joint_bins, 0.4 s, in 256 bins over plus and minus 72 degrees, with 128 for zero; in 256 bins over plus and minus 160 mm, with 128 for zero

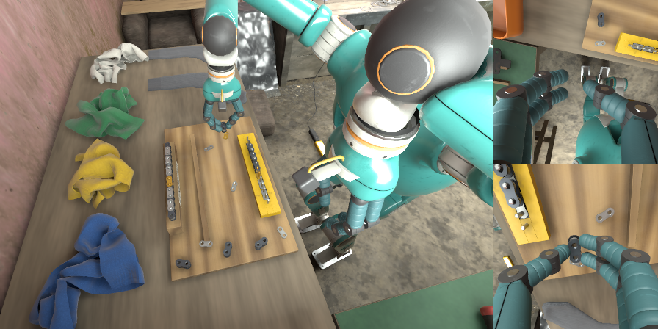R joints 147 73 -97 116 111 -82 84, 468 -156 77, 4 -1 -100, 97 -26 4, 9, tips 0 -14 145, 12 12 146, -12 12 147. L joints 156 84 -84 109 -55 107 -27, 420 222 224, 0 0 -100, 0 -100 0, 16, tips 0 17 145, 12 -16 147, -12 -16 147. Torso joints 293. Base. Camera 601 334 550, -23 -57 -79, -93 38 1

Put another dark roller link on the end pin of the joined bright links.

132 121 130 142 130 134 143 0 128 128 128 128 128 128 128 128 128 128 128 128 128 128 128 128 33 128 128 128 128 128 128 128 128 128 128 128 128 128
